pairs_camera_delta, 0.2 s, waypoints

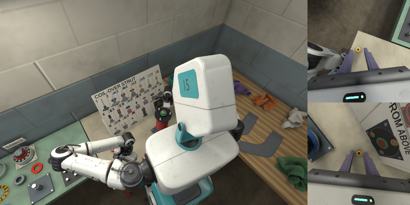R 94 77 1277, -2 60 80, 8 -80 60, 36. L -187 415 955, -20 85 48, -90 -35 24, 38. Base. Camera 1856, 2 -61 -80

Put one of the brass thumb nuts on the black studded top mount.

R: position x=+0 y=+0 z=+0 grip=-27 | L: position x=+0 y=+0 z=+0 | base forward=+0 left=+0 turn_left=+0.0
